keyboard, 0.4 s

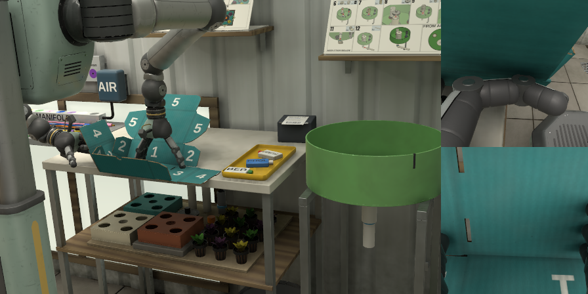R -221 534 1723, -1 100 0, -93 -1 36, 126, tips 0 -75 145, 23 74 147, 0 74 147, -23 74 146. L -429 509 1751, 86 32 -40, -43 1 -90, 126, tips 0 98 131, 23 22 100, 0 -77 146, -23 -75 147. Base. Camera 1371, -2 28 96, 100 6 0

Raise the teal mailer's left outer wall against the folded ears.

R> a10 f2 w8 q3 x11 thumb 0 1 0 ring 0 0 1
